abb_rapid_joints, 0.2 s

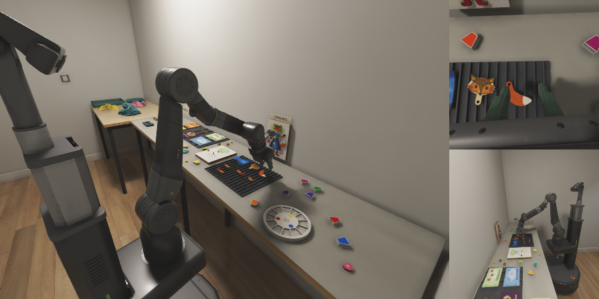R joints 3 23 94 -2 34 3, 589 -98 871, 48 -5 -87, -9 -100 0, 44. Torso joints 278. Base. Camera -177 -565 1342, 65 64 -40, 70 -72 -1
MoveAbsJ [3.1,23.4,93.5,-1.9,33.9,3.3], vmax, fine, tool0;
g_MoveTo 43.7;
Set_torso [277.8];
Set_base [0.0,0.0,0.0];

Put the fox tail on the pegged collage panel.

MoveAbsJ [6.3,23.7,90.4,13.2,38.6,-25.6], vmax, fine, tool0;
